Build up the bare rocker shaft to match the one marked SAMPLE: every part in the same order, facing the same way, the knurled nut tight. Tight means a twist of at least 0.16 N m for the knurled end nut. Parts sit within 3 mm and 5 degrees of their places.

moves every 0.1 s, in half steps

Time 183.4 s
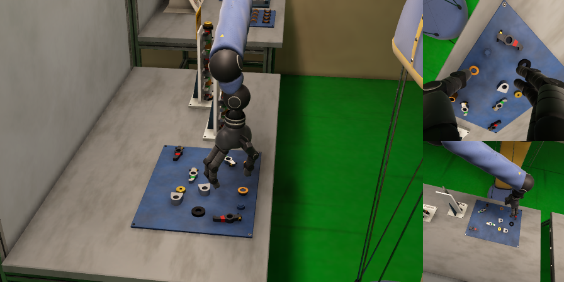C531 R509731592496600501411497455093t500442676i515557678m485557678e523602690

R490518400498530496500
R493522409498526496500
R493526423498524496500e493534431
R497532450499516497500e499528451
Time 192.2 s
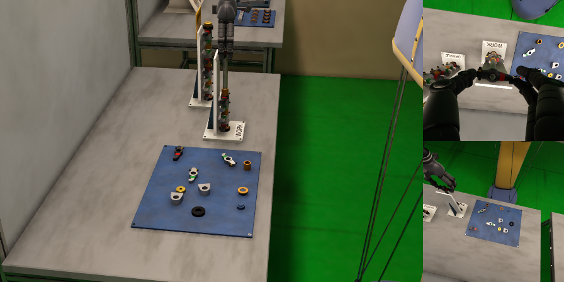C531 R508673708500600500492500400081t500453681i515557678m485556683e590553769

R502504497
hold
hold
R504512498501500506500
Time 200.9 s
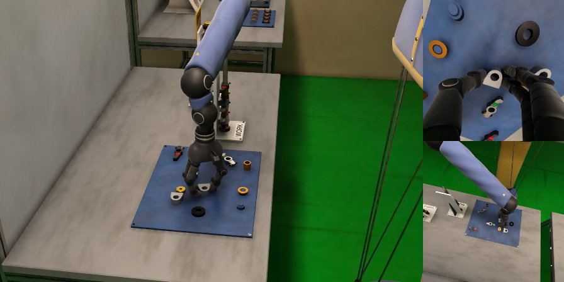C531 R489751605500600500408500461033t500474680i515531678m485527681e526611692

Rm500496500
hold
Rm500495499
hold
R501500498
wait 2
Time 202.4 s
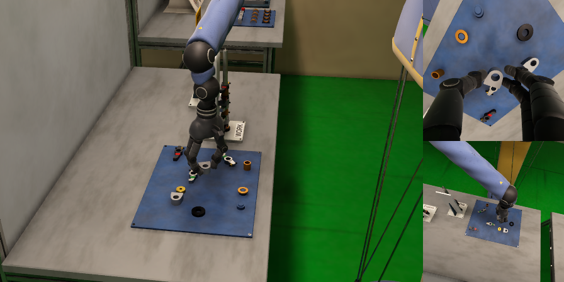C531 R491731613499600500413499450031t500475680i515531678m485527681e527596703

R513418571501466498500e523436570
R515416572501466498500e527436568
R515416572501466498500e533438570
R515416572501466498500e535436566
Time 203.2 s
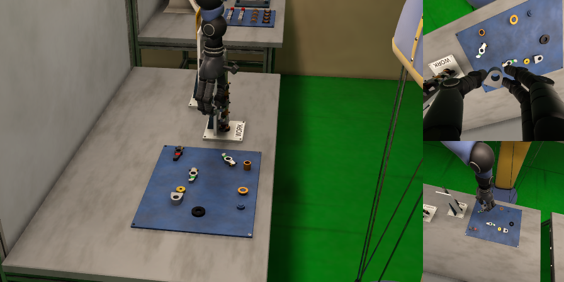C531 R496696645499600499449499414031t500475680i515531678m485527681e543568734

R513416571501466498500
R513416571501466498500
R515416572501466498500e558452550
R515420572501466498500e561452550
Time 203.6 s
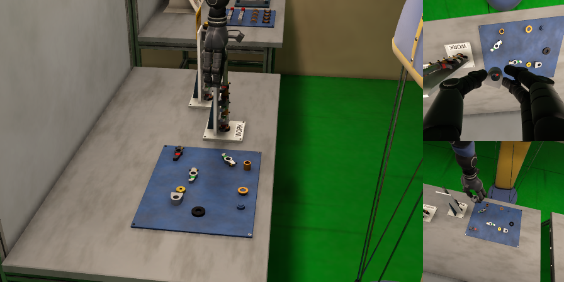C531 R498680659499600499470499405031t500475680i515531678m485527681e556557747

R515426579501468498500e567462551
R515432586503470499500
R519446591503472499500
R520458597501474498500
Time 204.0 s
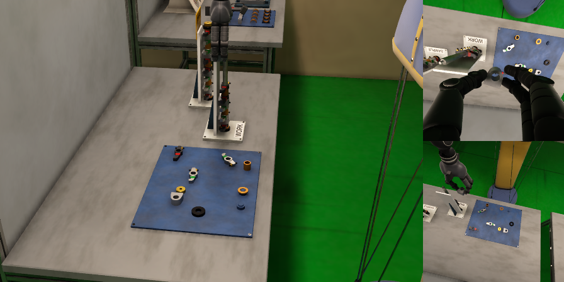C531 R502664680499600499496499400031t500475680i515531678m485527681e572551759

R519470601501478498500e577498546
R518482603503480499500e573494539
R519496594503482499500e562484529
R518506581501486498500e554498526
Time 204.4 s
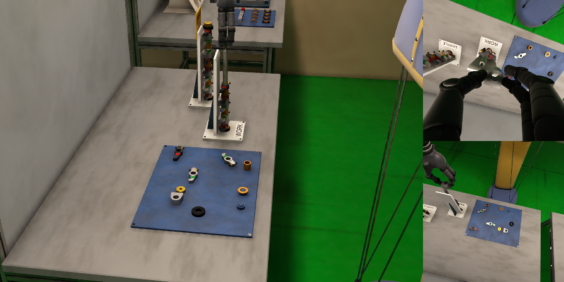C531 R506661703500600499512499401031t500475680i515531678m485527681e589549768

R510516550e531506515
R506528516503498499500
R500520500
R501508496
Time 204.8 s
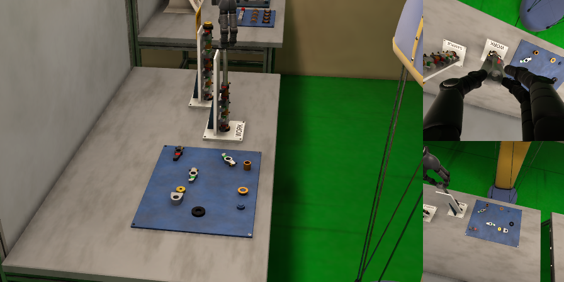C531 R507666710501600500516500401031t500475680i515531678m485527681e592550769

hold
R504498498
hold
hold
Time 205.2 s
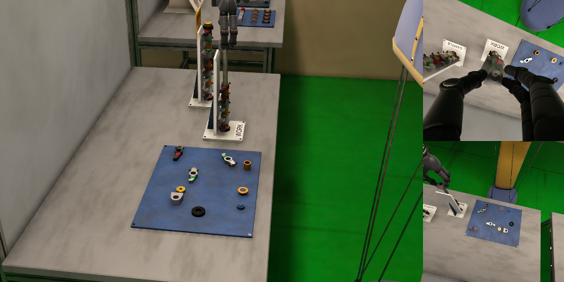C531 R507666710500600500516500401031t500475680i515531678m485527681e592550769

hold
R502496497
R502494497
R503494495
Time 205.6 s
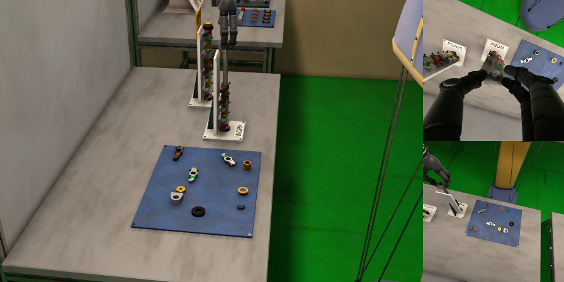C531 R507666710500600500516500401031t500475680i515531678m485527681e592550769

hold
hold
hold
R503506499
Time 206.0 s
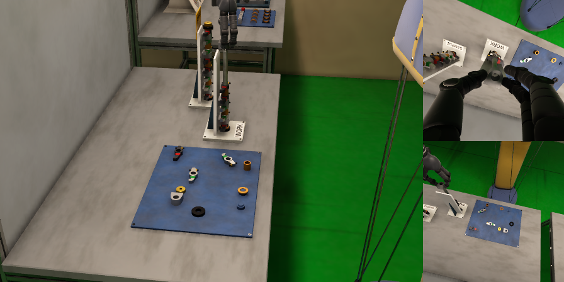C531 R507666709500600500516500401031t500475680i515531678m485527681e592550769

R504514498
R504518498
R502518497
R502516497499500502500
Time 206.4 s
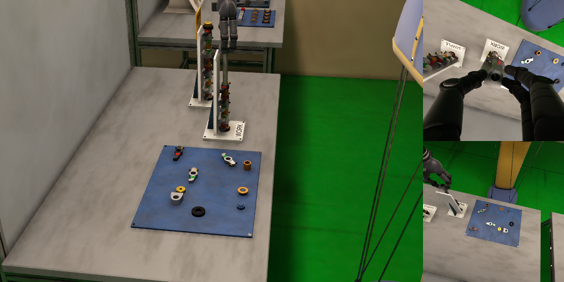C531 R507671709500600500516500401031t500476680i515531678m485527681e591552769

R502512497
R502510497
R501510498
R501506498
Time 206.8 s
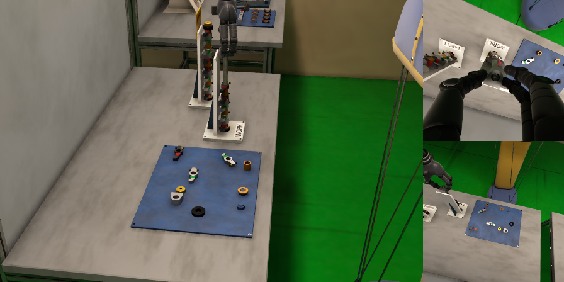C531 R507674710500600500516500401031t500476680i515531678m485527681e591553769

hold
R502496497
hold
R504498498
R504510498501500506500
R504526498502500511500
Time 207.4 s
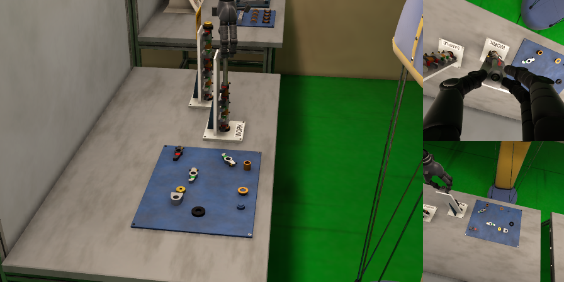C531 R507675710498600500516500401031t500476680i515531678m485527681e591554769

R507540497502500518500e529518514
R508548496502500526500
R509548497503500531500
R509548497503500531500
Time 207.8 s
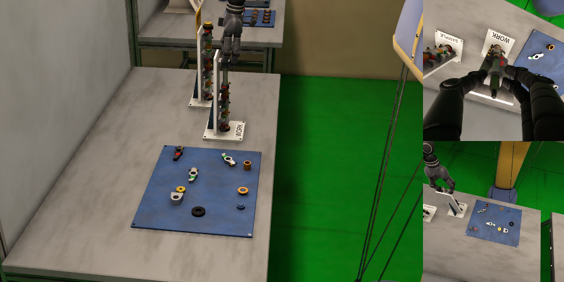C531 R508686709482598503515505401031t500476680i515531678m485527681e599559773

R509546497503500531500
R508546496503500531500
R508546496502500526500
R507542497502500516500
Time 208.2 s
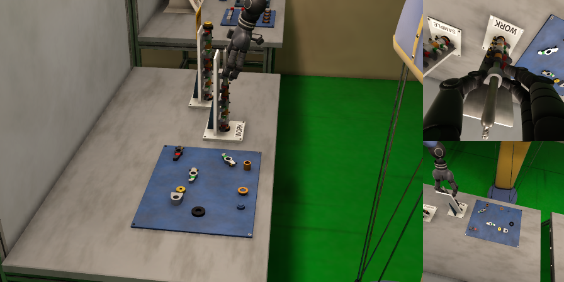C531 R508695709465593505514511402031t500476680i515531678m485527681e607565776

R504534498
R502526497499500504500
R504516498e512518503
R504506498e512516503
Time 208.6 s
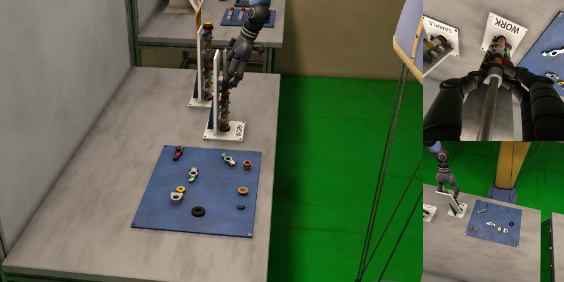C531 R508703709460591506513512402031t500476680i515531678m485527681e607568776

Re509510501
R501498498
hold
hold
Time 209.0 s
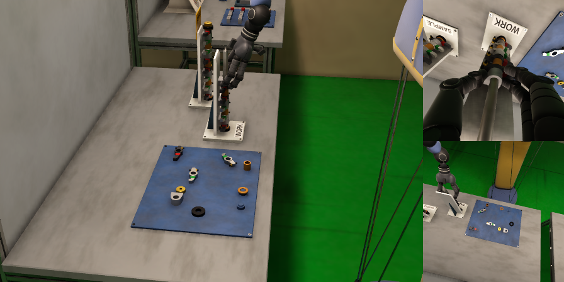C531 R508704710460591506513512402031t500476679i515531678m485527681e608570776

Rt500497499i500504500m500505500
hold
Ri500504500
Rt500497499i500504500m500506501
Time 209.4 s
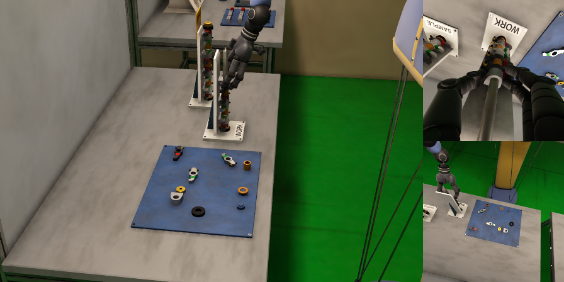C531 R508704710460591506513512402037t500473678i515535678m485530681e608570776

Rt500495500i500504500m500507501
Rt500494500i500504500
Rt500493501i500504500m500506501
Rt500494501i500504500m500506501
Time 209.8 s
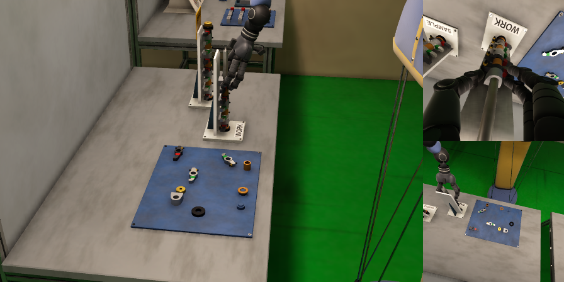C531 R508704709460591505513512402046t500468678i515539678m485535682e608570776

Rt500494500m500506500
Rt500495500
Rt500495500m500505500
Rt500494500m500505500
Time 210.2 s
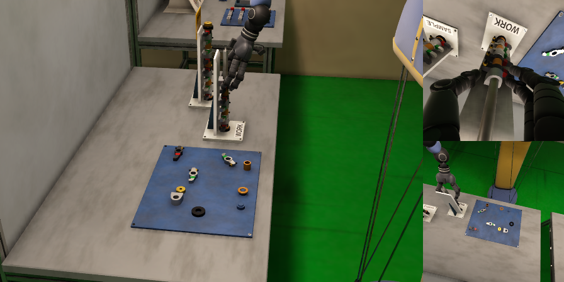C531 R508704709460591505513512402057t500461679i515542678m485539682e608570776

R505496496t500500498i500496500m500499496
R516492494t500494498i500504500m500507496
R530488494t500487498i500512499m500516495
R546482492i500513500m500515499
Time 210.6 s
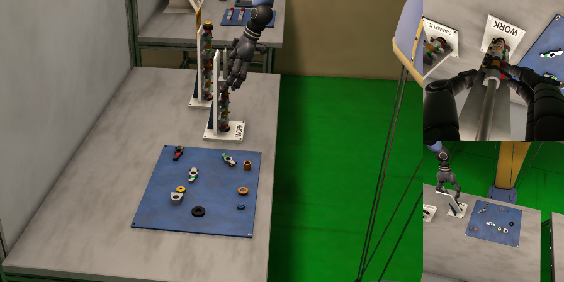C531 R510703709460591505513512402063t500457677i515542678m485541678e611570777

R554480483m500509500
R546490456499500494500m500502501
R529508431498502489500
R504524411497502486500e393504465
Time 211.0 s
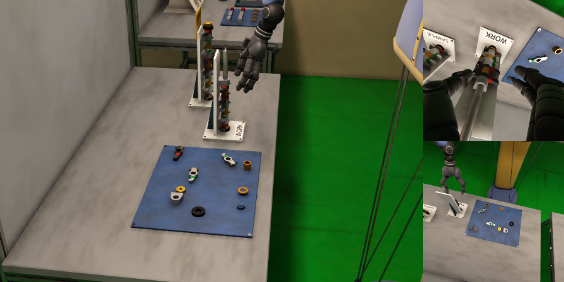C531 R521701702462592505513511401085t500446677i515553678m485554678e609570776

R489532401497502486500e372508451
R483534402498504484500e367514443
R485536404498504484500e373520435
R480534403497504486500e378520427
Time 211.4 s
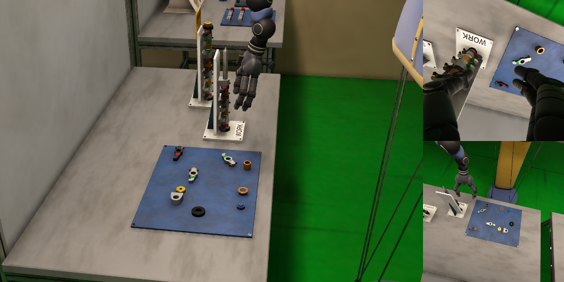C531 R518710679473596504511507401085t500445676i515553678m485553678e580573764

R473534407497504486500
R460536411497504486500
R449536418497504486500
R440536420497502486500e413526421
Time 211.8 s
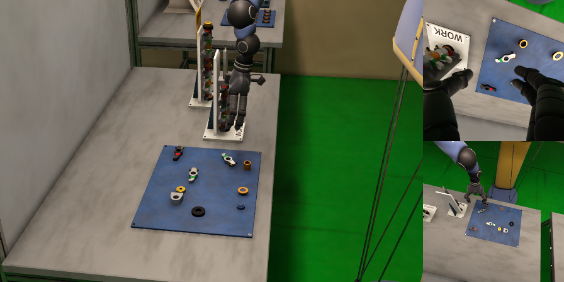C531 R510719660483599503509504400085t500445676i515553678m485553678e557578746

R435534424498502489500e420522421
R436534426498504492500e427526415
R436534426498504492500
R436534426498504489500
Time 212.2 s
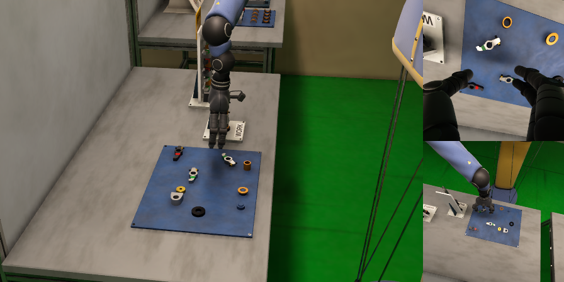C531 R495727644492600501506502400085t500445676i515553678m485553678e539584727

R437536429499504490500
R443538434498502492500
R453540445499502494500e464532428
R471540464499502497500e478530450
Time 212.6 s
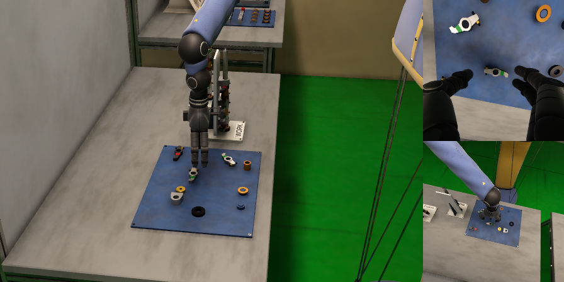C531 R483736630500600500504501400085t500445676i515553678m485553678e529591709

R486538481e491530470
R496528495e499522487
R501514498
R503504499
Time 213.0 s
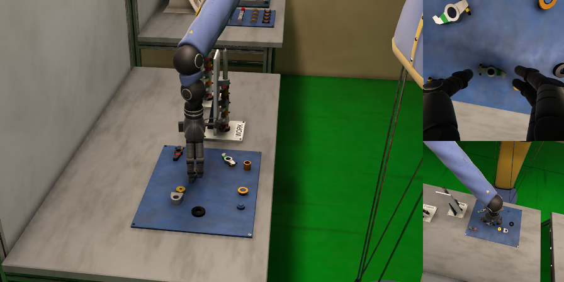C531 R481743627500600500504500400085t500445676i515553678m485553678e527595705

R503500499500500500500
hold
hold
R501496498
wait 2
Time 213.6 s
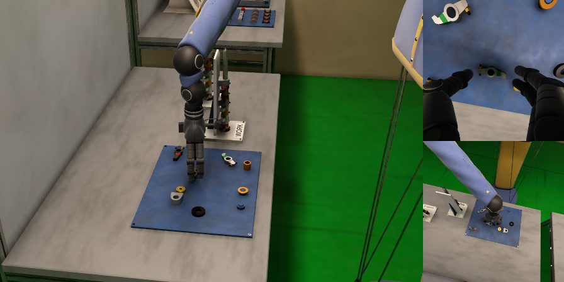C531 R481743627500600500504500400085t500445676i515553678m485553678e527596705

hold
hold
R502498501
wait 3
R497510501
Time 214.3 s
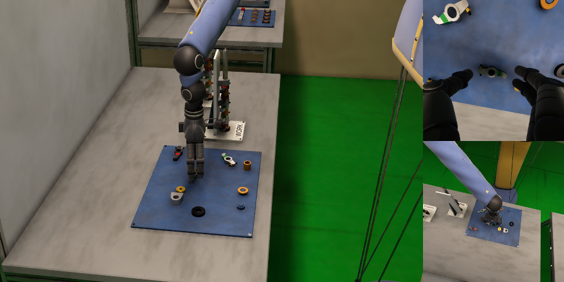C531 R481743628500600500504500400085t500445676i515553678m485553678e528596705

R496524502
R498532503
R500532500
R501524498
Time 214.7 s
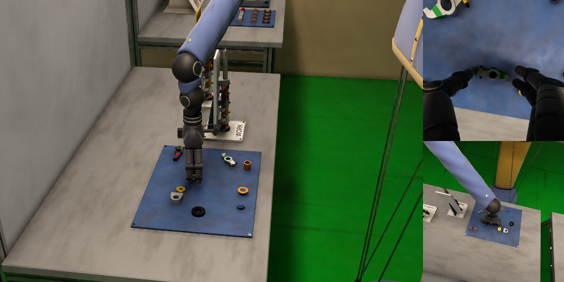C531 R480750629501600500504500400085t500445676i515553678m485553678e528600703

R501512498
R501502498
hold
hold
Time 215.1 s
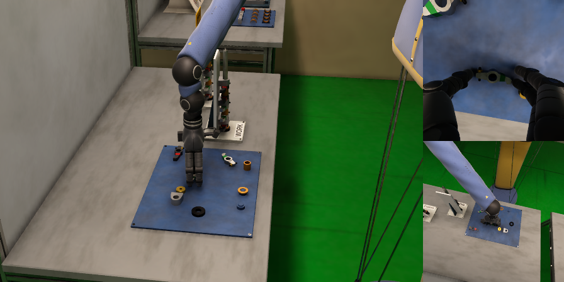C531 R480752629500600500504500400085t500445676i515553678m485553678e528601702

hold
Rt500514500m500489500
Rt500509503m500495503
Rt500508502m500495502
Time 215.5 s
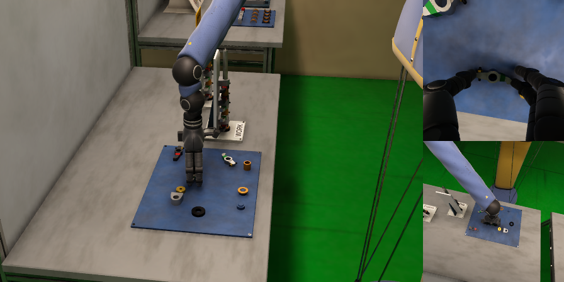C531 R480752629500600500504500400076t500452678i515553678m485549679e528601702

Rt500506503m500495503
Rt500508502
Rt500510501m500494502
Rt500511500m500492501
hold
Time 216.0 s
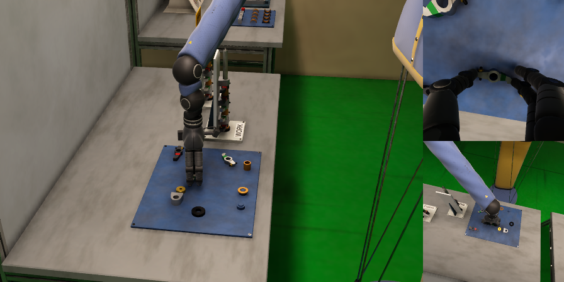C531 R480751629500600500504500400074t500455681i515553678m485550682e528601703

Rt500509500m500490501
hold
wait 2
R502494497
R502484497
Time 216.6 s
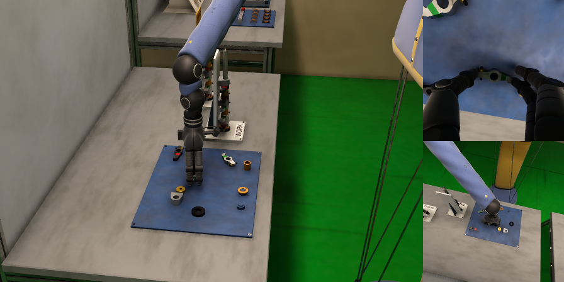C531 R480751629500600500504500400073t500456681i515553678m485551683e528601703

R503466499e497478505
R503446502e499466516
R507428512e505458529
R511416527500502500500e510452540
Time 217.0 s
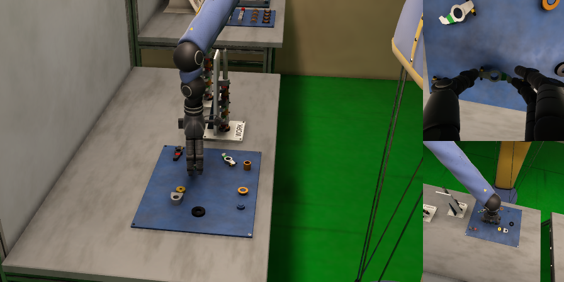C531 R480741630500600500504500400073t500457681i515553678m485551683e528594707

R515408539500504500500e518444553
R520406549e525442560
R522404553501502498500
R520404554501504498500
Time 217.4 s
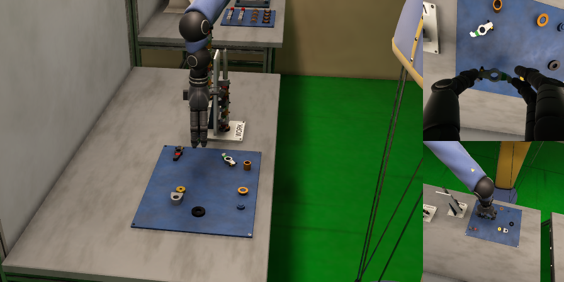C531 R484719642499600500501500400073t500457681i515553678m485551683e534581721

R520402554499504497500
R521404552499504497500e539444557
R522404553e540442553
R521402555501504498500e546446554
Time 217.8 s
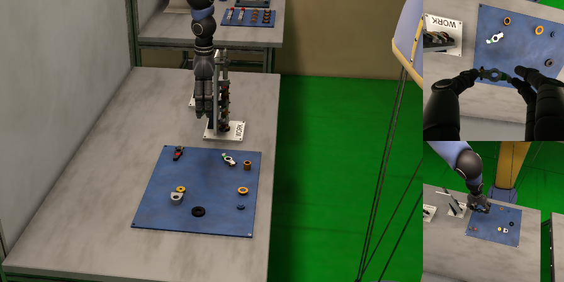C531 R488701653499600500499500400073t500457681i515553678m485551683e543568734

R521404552501504498500e547452553
R521404552501504498500e549454549
R521406555e550454545
R522408558501502498500
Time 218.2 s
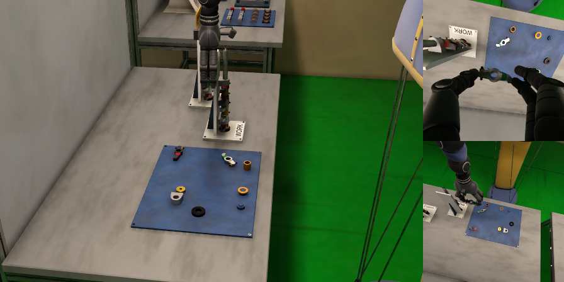C531 R493678666499600500496500400073t500457681i515553678m485551683e555557746

R526412563501504498500
R529422572
R531434583501502498500
R534448590501504498500e578484549
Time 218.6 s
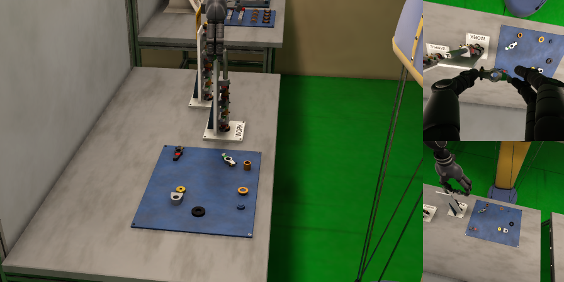C531 R499663684499600500494500400073t500457681i515553678m485551683e570551757

R537466596e584494551
R537480596e583504548
R535494593501502498500e572488536
R529506579e557472523
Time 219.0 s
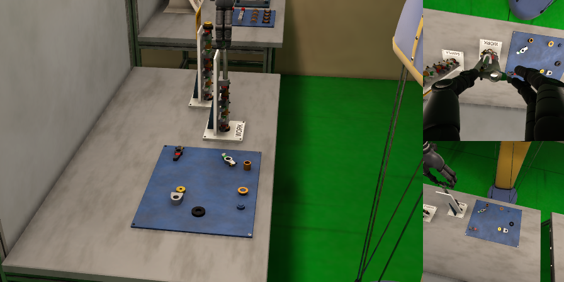C531 R506661705500600500492500400073t500457681i515553678m485551683e588549768

R518518545e529484510
R508524513
R503518499
R501508498
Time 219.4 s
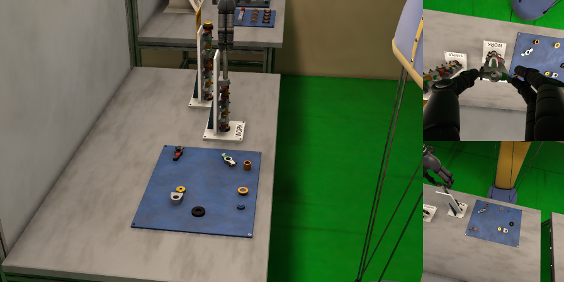C531 R507665709500600500492500400073t500457681i515553678m485551683e592548769

R504502498
hold
hold
hold
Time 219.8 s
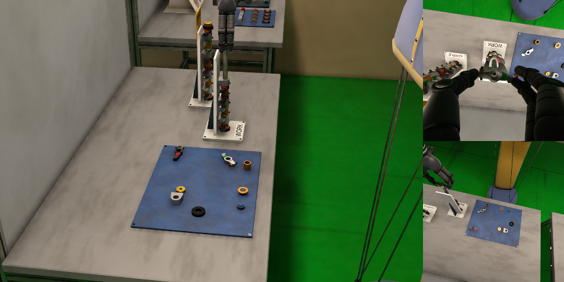C531 R508666709500600500492500400073t500457681i515553678m485551683e592548769

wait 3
R502496497
hold
hold
R502504497
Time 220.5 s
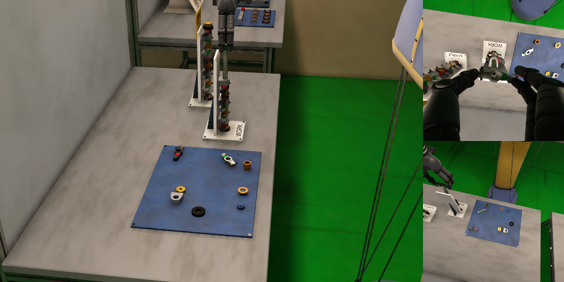C531 R508666709500600500492500400073t500457681i515553678m485551683e592548769

R502514497
R501518498
R501516498
R501512498
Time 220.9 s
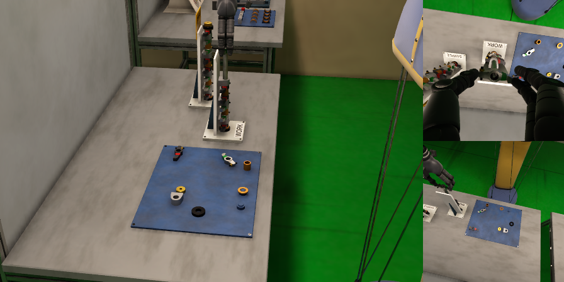C531 R508670709500600500492500400073t500457681i515553678m485551683e591549769

R502512497
R502512497
R504510498
hold
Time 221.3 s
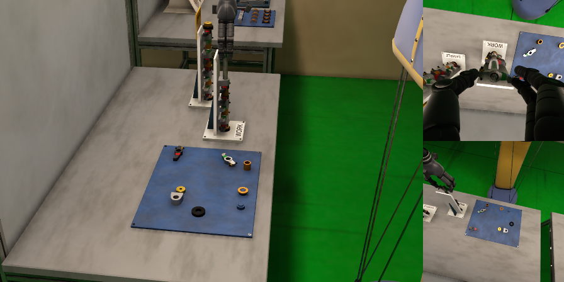C531 R508673709500600500492500400073t500457681i515553678m485551683e590551768

R502498497
hold
hold
R504512498501500506500
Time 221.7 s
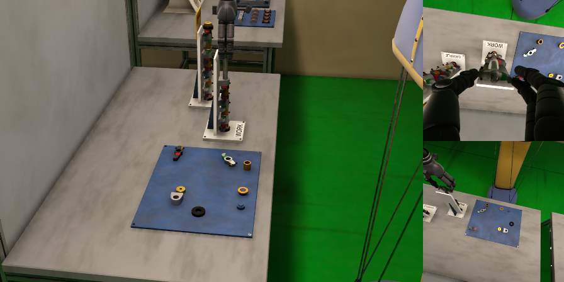C531 R508674709500600500492500400073t500457681i515553678m485551683e590551768

R504530498502500511500
R507544497506500521500e526524515
R509552497507500529500e542530520
R509556497507500533500e549544523
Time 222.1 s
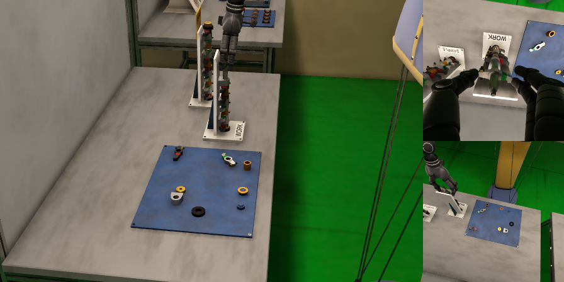C531 R508685709484599505492503400073t500457681i515553678m485551683e595555771

R509554497507500533500e558556524
R508542496506500530500e551544521
R508534496505500525500
R505526496502500518500
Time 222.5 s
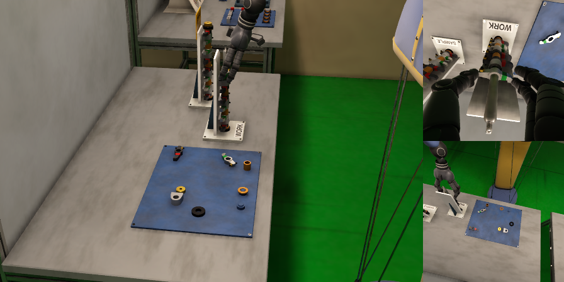C531 R509694709467594509491506401073t500457681i515553678m485551683e603564774

R505520496501500513500
R503512495
R502508497
hold
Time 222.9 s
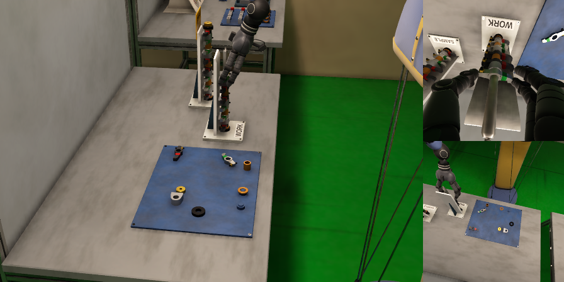C531 R509698709462592509491506401073t500457681i515553678m485551683e605566775

hold
Rt500487499i500512500m500511500
Rt500481499m500514499
Ri500511499
